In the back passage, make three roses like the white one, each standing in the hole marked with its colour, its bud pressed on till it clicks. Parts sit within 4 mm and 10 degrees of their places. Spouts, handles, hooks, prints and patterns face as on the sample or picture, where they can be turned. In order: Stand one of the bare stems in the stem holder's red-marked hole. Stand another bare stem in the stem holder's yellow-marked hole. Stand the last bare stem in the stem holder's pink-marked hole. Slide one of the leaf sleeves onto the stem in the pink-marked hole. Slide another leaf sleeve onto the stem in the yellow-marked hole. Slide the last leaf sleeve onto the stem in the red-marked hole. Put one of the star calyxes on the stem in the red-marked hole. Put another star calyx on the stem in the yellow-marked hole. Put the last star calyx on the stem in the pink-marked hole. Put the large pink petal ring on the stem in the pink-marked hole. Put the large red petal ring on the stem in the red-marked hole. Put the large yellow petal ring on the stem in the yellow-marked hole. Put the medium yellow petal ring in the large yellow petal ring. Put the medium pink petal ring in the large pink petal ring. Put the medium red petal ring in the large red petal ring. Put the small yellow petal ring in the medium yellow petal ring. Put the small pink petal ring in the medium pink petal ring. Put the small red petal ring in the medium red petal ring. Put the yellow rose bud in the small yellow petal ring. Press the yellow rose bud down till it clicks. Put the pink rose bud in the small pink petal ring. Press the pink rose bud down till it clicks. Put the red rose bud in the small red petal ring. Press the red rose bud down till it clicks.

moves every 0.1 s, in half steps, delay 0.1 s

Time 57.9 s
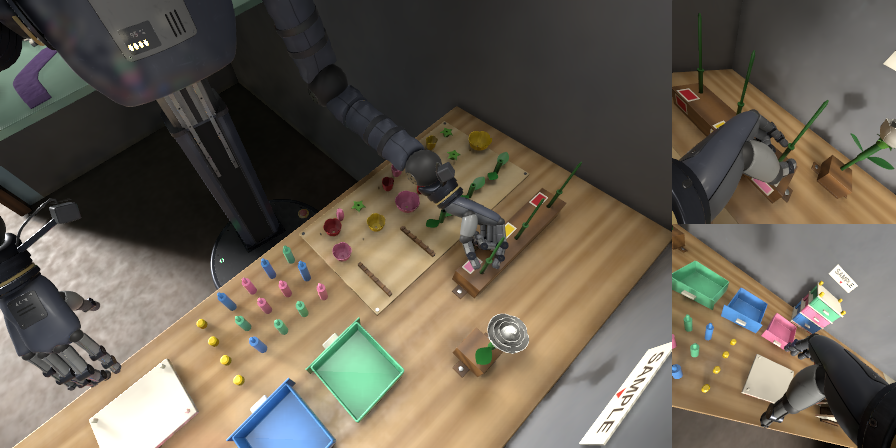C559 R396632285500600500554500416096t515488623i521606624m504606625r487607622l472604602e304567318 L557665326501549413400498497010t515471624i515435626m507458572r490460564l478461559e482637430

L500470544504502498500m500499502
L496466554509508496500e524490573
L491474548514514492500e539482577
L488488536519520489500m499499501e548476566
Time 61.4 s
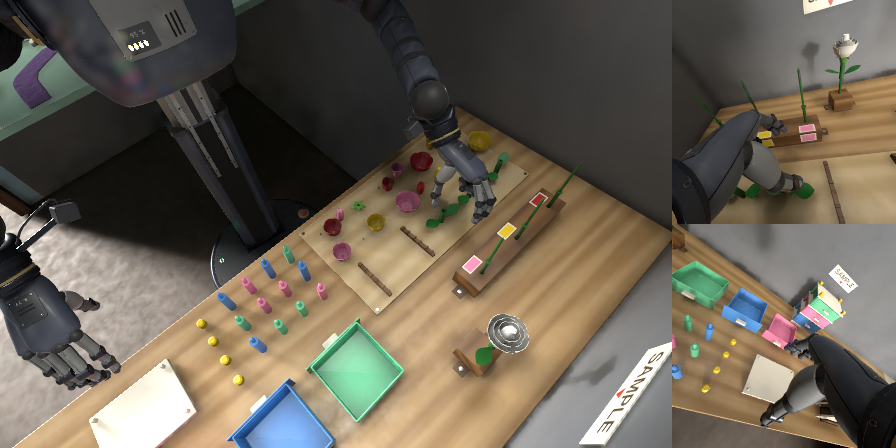C559 R396632285500600500554500416096t515488623i521606624m504606625r487607622l472604602e304567318 L546660354488592464420512559071t515494625i523408626m506408625r490460566l478461560e516608465

L493508514523522487500t500488500i500511500m500512500
L492506512523522487500t500490500i500511500m500512500
L493506514525524487500t500491500i500511500m500512500
L492506512523524487500t500491500i500512500m500512500
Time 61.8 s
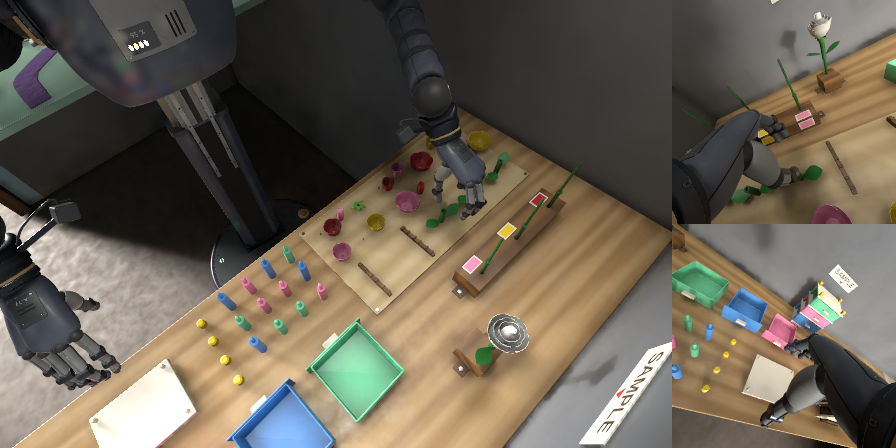C559 R396632285500600500554500416096t515488623i521606624m504606625r487607622l472604602e304567318 L545662358492598482432508573044t515481625i523421626m506424626r490460566l478461560e522603464

L494506511521520488500t500492500i500512500m500505500
L493506510519518489500t500496500i500506500m500505500
L497506508515512493500t500498499i500502499m500502499
L500502504507506497500t500494498i500503499m500505499r500500498l501500498
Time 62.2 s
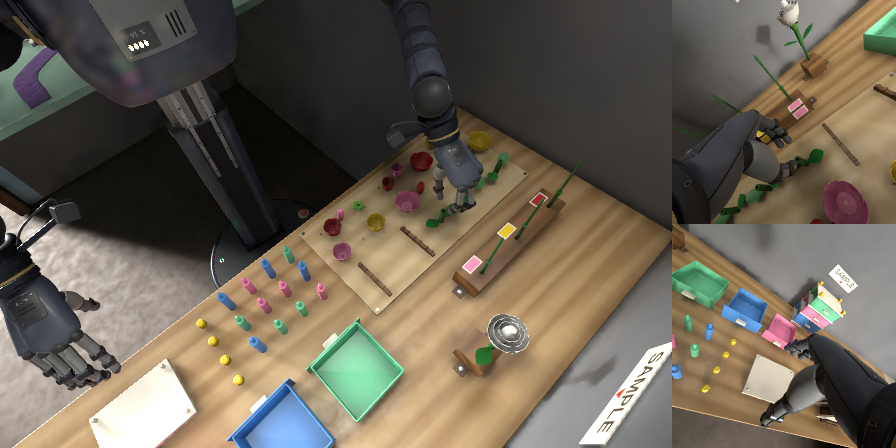C559 R396632285500600500554500416096t515488623i521606624m504606625r487607622l472604602e304567318 L544663361499600498444501583025t515473625i523433626m506433626r490460566l478461560e524601461

Lt500499500i500501500m500501500r500500501l501500500
L500500500500502500500r500500501
hold
L500500500500500500500
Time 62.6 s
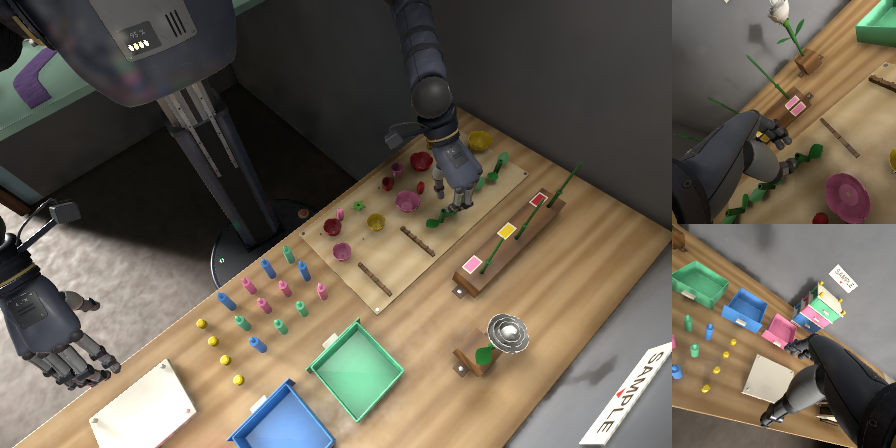C559 R396632285500600500554500416096t515488623i521606624m504606625r487607622l472604602e304567318 L544664362500600500446500584022t515471624i523434625m506435625r490460566l479461560e524600461

hold
hold
L499512498
L499524498
L500536500
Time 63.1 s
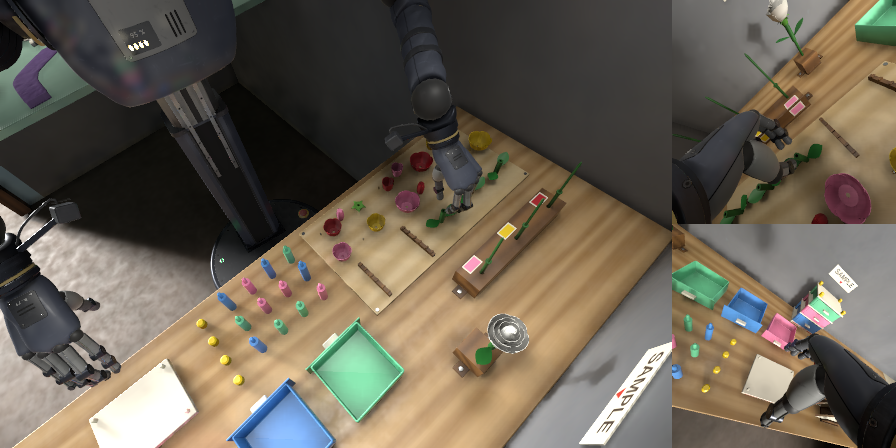C559 R396632285500600500554500416096t515488623i521606624m504606625r487607622l472604602e304567318 L544666361500600500446500584022t515472625i523434626m506434625r490460566l479461560e524602461

L500542500
L499536498
L500526500
hold
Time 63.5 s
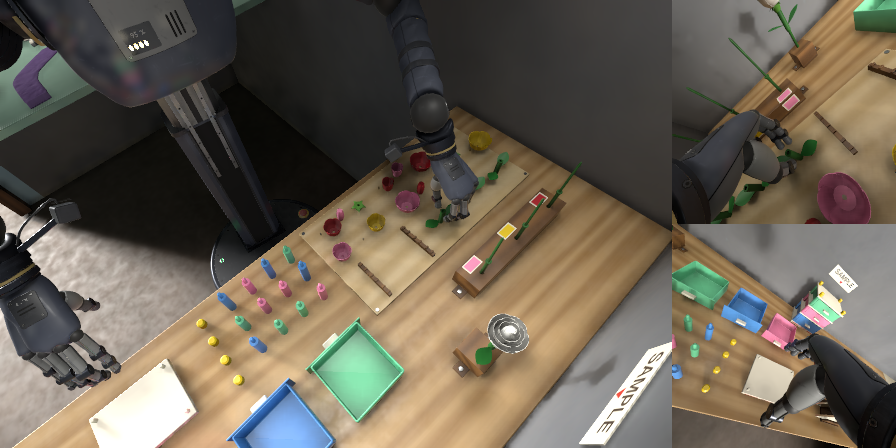C559 R396632285500600500554500416096t515488623i521606624m504606625r487607622l472604602e304567318 L544673361500600500446500584022t515472625i523434626m506434625r490460566l479461560e522605459

hold
L500500500
hold
Lt500495500i500505500m500504500
Lt500494500m500505500
Lt500494500i500506500m500505500
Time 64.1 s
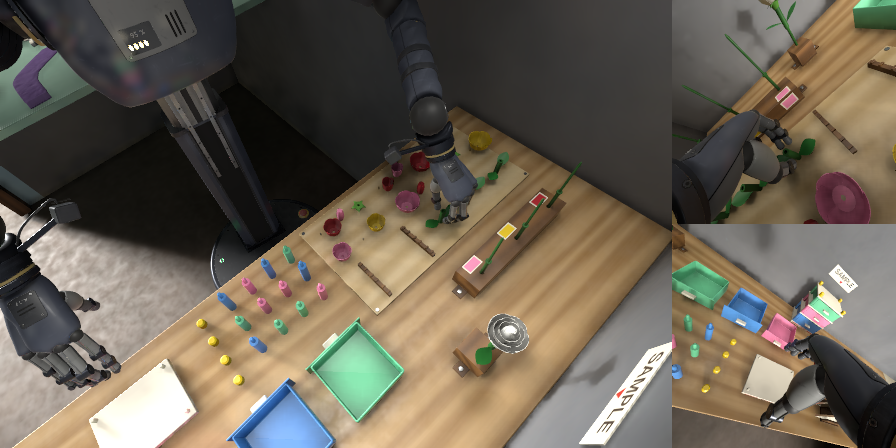C559 R396632285500600500554500416096t515488623i521606624m504606625r487607622l472604602e304567318 L544674361500600500446500584018t515470625i523436626m506436625r490460566l479461560e521606459

Lt500495500i500506500m500505500
Lt500495500i500506500m500505500
Lt500495500i500506500m500505500
Lt500499500i500501500m500505500
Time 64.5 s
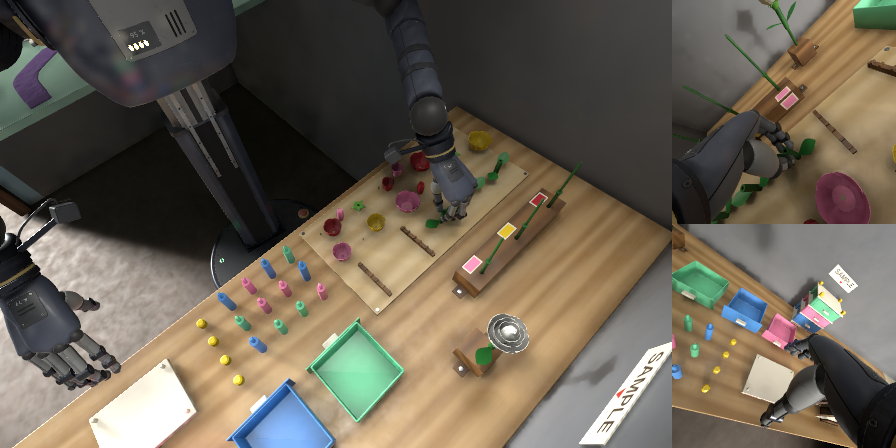C559 R396632285500600500554500416096t515488623i521606624m504606625r487607622l472604602e304567318 L544674361500600500446500584007t515464625i524443626m506442626r490460566l479461560e521606459

Lm500503500
Lt501493498i499505499m500502499r500500499l500500499
Lt501490497i499506498m500501498r500500497l500500497
L500498500t501491497
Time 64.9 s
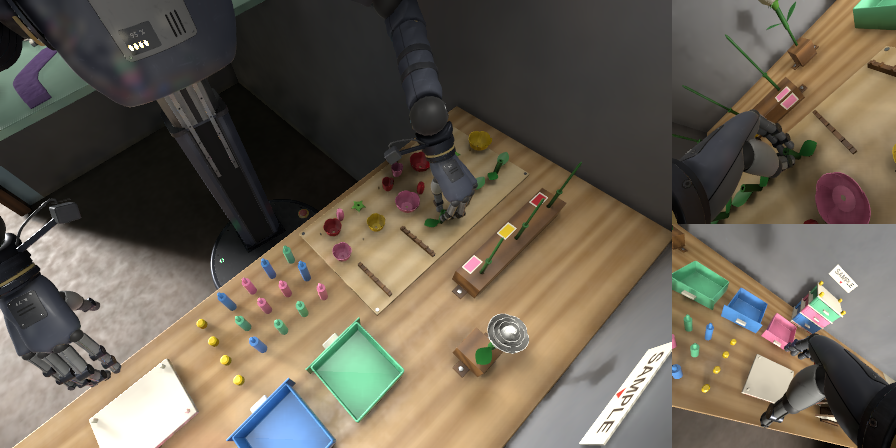C559 R396632285500600500554500416096t515488623i521606624m504606625r487607622l472604602e304567318 L544674361500600500446500584005t515464625i524444626m506445626r490460566l479461559e521606459

L500486500t501492498m500502499r500500497
L500468500m500503499r500500497l500500498
L502444499m500504499l500499498
L500424496500498500500
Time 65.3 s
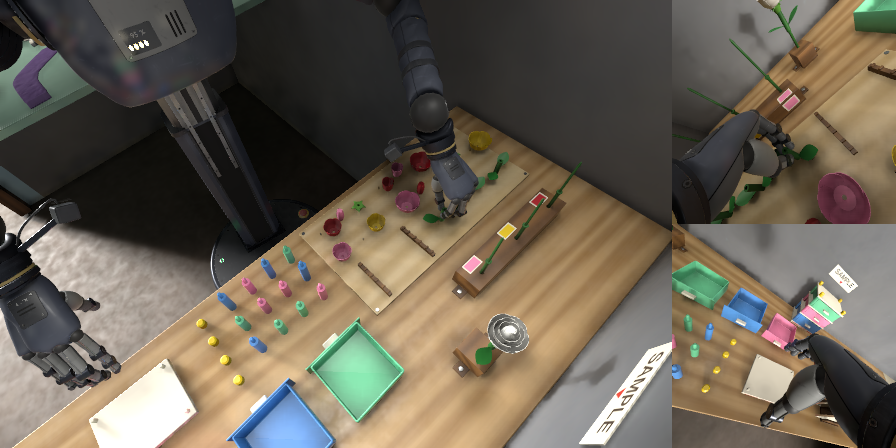C559 R396632285500600500554500416096t515488623i521606624m504606625r487607622l472604602e304567318 L544669361500600500445500584004t514463625i524445626m507444625r490460562l479461556e523603460

L502408486500496500500t502493498r500499498l500499498
L502402475500494500500t503492498e524472485
L503402468500492500500
L505404463501490502500r500499499
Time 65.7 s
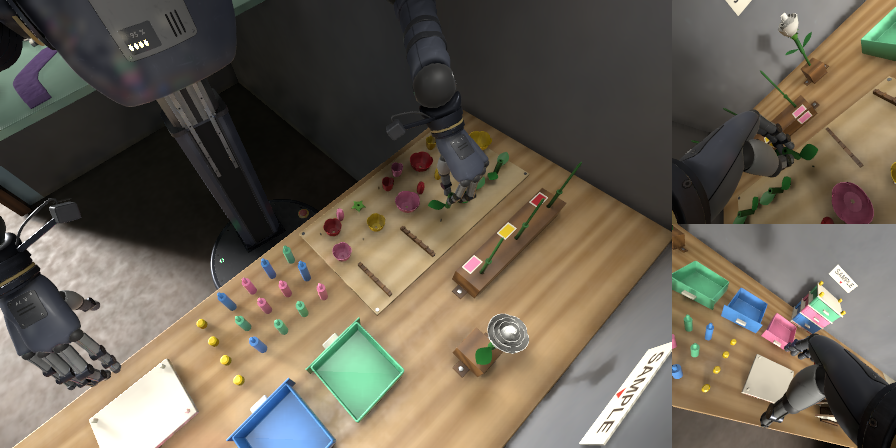C559 R396631285500600500554500416096t515488623i521606624m504606625r487607622l472604602e304567318 L545652358500600500443500582003t514463625i524445626m507444626r490459560l478459554e527598459

L506404460501488502500
L506408460500488500500i499505498
L504422456500490500500
L504440452500494500500t502491497r500500499l500500499
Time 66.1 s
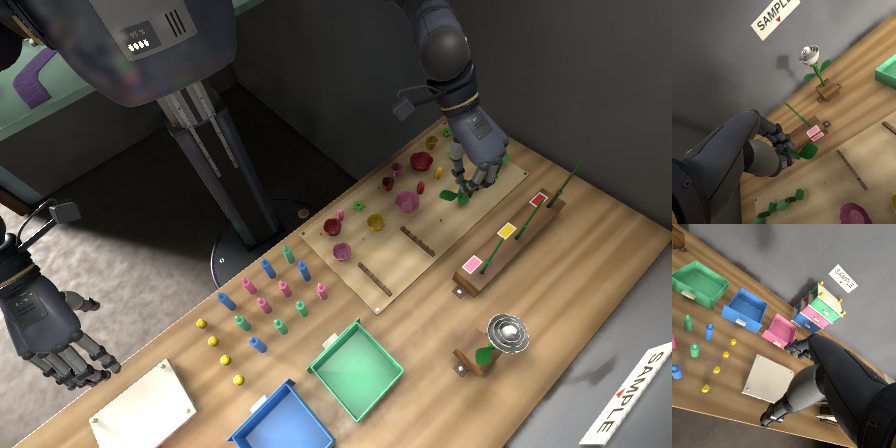C559 R396632285500600500554500416096t515488623i521606624m504606625r487607622l472604602e304567318 L546630349500600500436500577003t515463625i524444626m507444626r490458559l478459554e531597446

L505464449
L505486454m499504498
L506498464i499506499
L504500476
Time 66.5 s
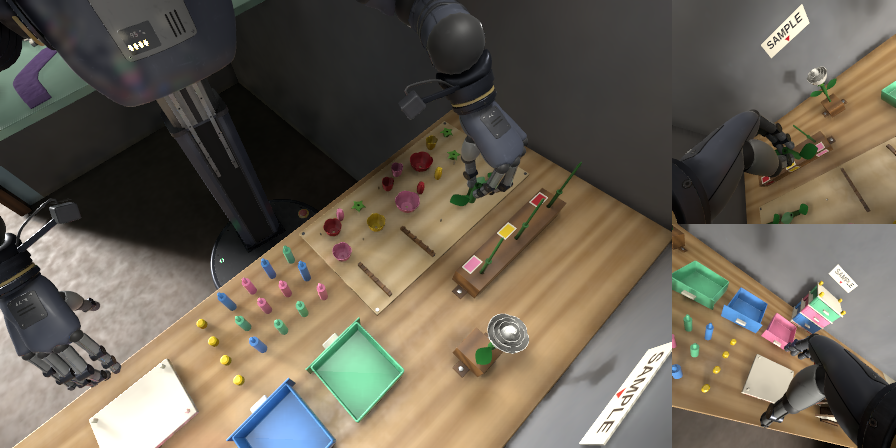C559 R396632285500600500554500416096t515488623i521606624m504606625r487607622l472604602e304567318 L547623339500600500434500575003t515462625i524444626m506444625r490458558l478459553e531599434

L501498484i498507498r499499499
L501500488
L501500493
hold
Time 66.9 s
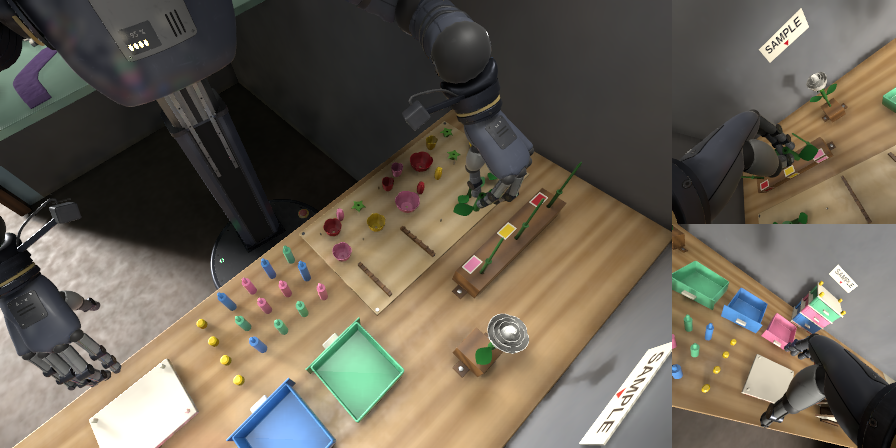C559 R396632285500600500554500416096t515488623i521606624m504606625r487607622l472604602e304567318 L548623335500600500434500576002t515462625i524445626m506445625r490458558l478459553e531599431

hold
hold
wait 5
L504500498500496500500
L506500495498494501500
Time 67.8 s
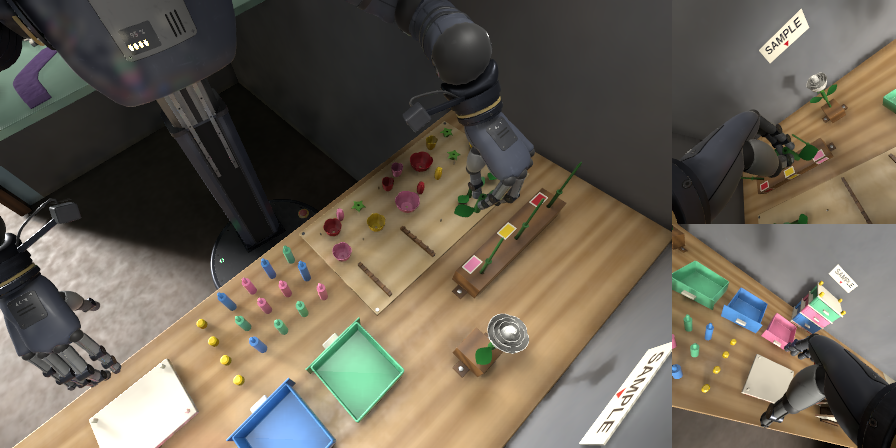C559 R396632285500600500554500416096t515488623i521606624m504606625r487607622l472604602e304567318 L548623335500600500434500575002t514462625i524445626m506445625r489458557l478459553e531599431

L511500486497488499500
L520500476497478499500
L525502469496472500500
L528502465493468499500
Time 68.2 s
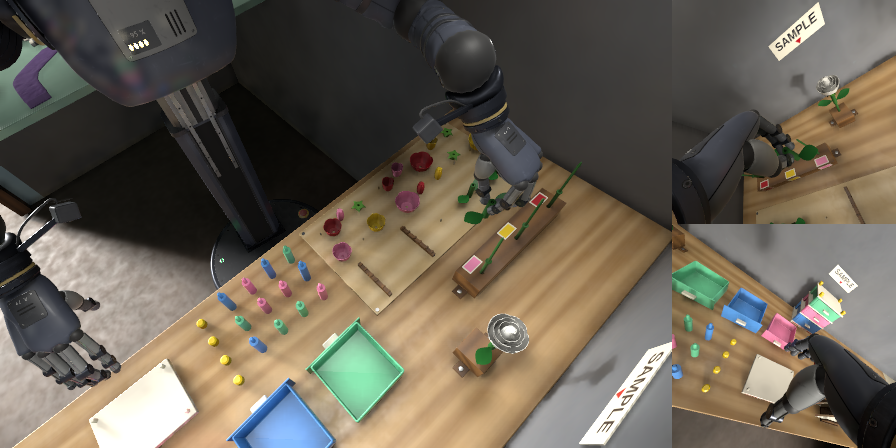C559 R396631285500600500554500416096t515488623i521606624m504606625r487607622l472604602e304567318 L551623331500600498425501567002t514462625i524445626m506445625r489458557l478459553e530600427

L527504468495470498500
L523504474495474498500
L515508484497482499500
L507510492
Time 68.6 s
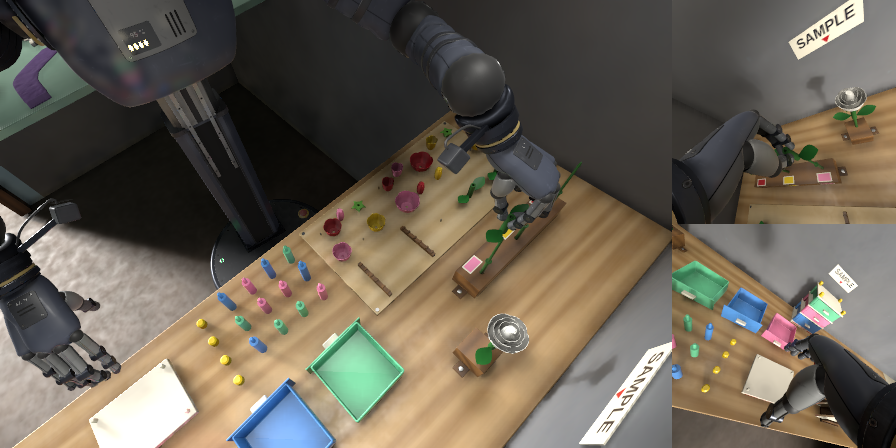C559 R396632285500600500554500416096t515488623i521606624m504606625r487607622l472604602e304567318 L557624325501600494413504549002t514462625i524445626m506445625r489458557l478459553e528602417

L503508497499498498500
L502506499
hold
L500502500
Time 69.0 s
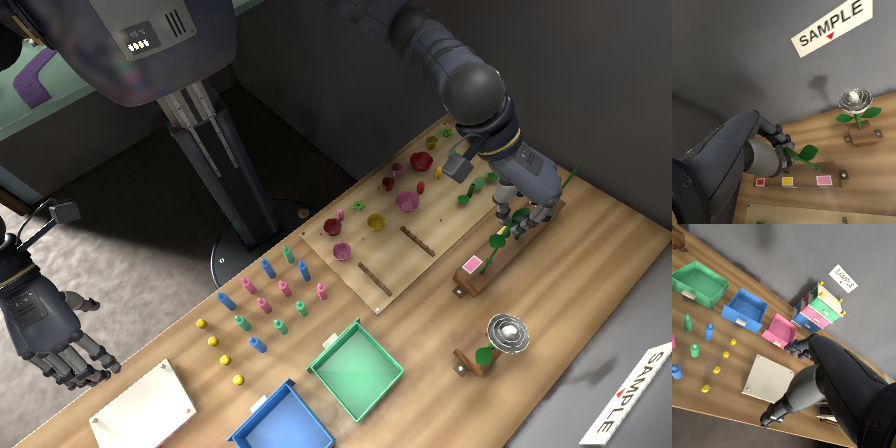C559 R396632285500600500554500416096t515488623i521606624m504606625r487607622l472604602e304567318 L558626324502600494412505548002t514462625i524445626m506445625r489458557l478459553e527602416

hold
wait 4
L498502501
L498506501
L500510500
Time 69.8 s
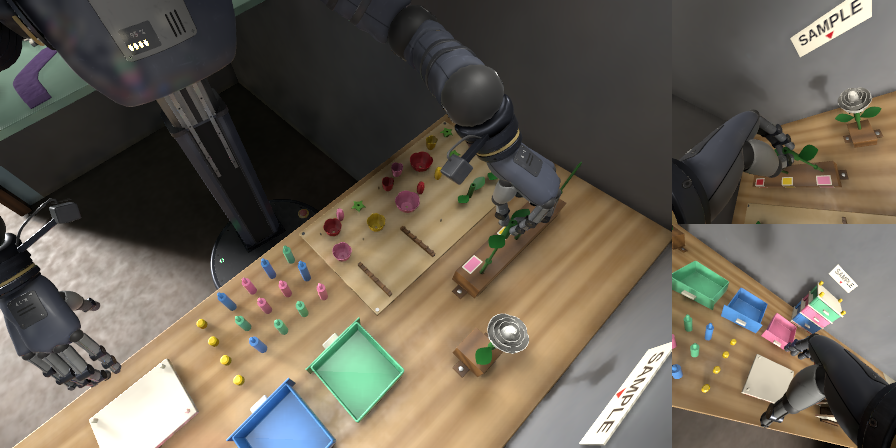C559 R396632285500600500554500416096t515488623i521606624m504606625r487607622l472604602e304567318 L557626324502600494412505548002t514462625i524445626m506445625r489458557l478459553e527602417

L500514500
L501524502
L499536503
L498552501
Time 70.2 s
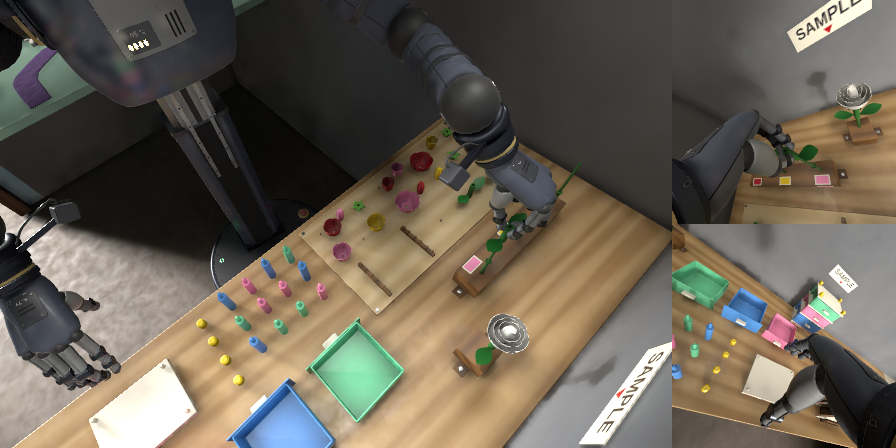C559 R396632285500600500554500416096t515488623i521606624m504606625r487607622l472604602e304567318 L557632324502600494412505548002t514462625i524445626m506445625r489458557l478459553e526604418

L500564500t503492498i498507497m500502499l501499499e492516510
L500570500
L500566500
L498552501
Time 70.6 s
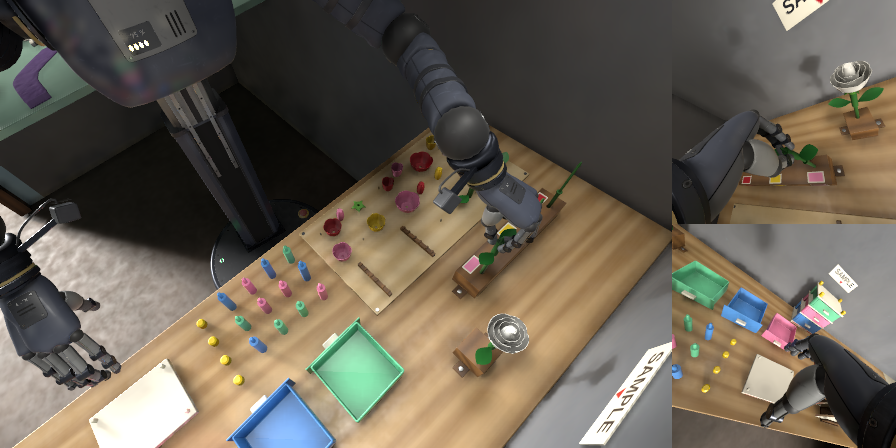C559 R396632285500600500554500416096t515488623i521606624m504606625r487607622l472604602e304567318 L557646324502600494412505548003t515463625i524445626m506445625r489458557l478458552e523608419

L500532500
L500516500
hold
hold
